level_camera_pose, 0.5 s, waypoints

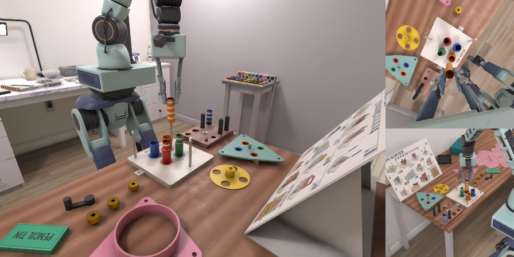R -67 180 651, 0 100 1, -100 0 -7, 25. Base. Camera 1153, 1 40 91, 100 -2 0
R483545413500600501400500493025 B500500500

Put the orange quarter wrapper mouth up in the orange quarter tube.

R480556409500600500400500493024
